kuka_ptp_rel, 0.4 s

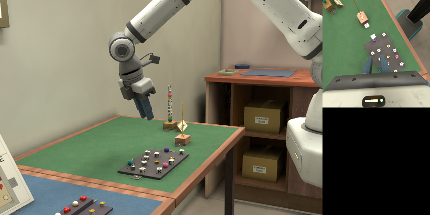R joints -6 39 92 -17 65 -33, 590 -8 148, -23 -29 -93, -74 67 -2, 22. Torso joints 572. Base. Camera 357 1130 430, 16 -96 -22, -99 -16 -2

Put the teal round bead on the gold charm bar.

PTP_REL {A1 -2.71, A2 5.19, A3 -7.05, A4 -1.61, A5 3.84, A6 -3.07}
